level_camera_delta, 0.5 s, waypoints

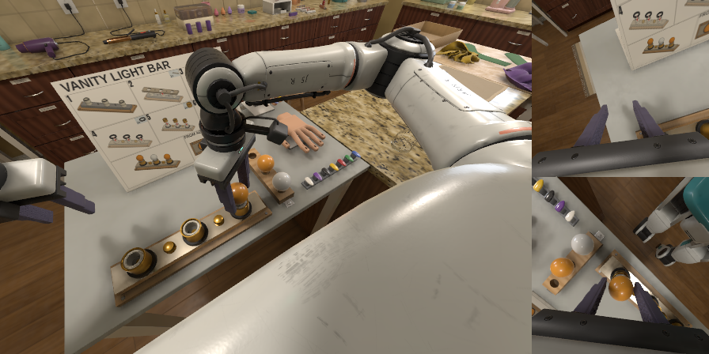R -65 371 241, 0 100 0, -35 0 -94, 62. L -397 343 182, -23 94 25, 92 13 37, 57. Base. Head -32 52. Camera 1331, 0 78 62, 100 0 0

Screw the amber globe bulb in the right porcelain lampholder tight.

R500500500500438499484 L500500500 B500500500
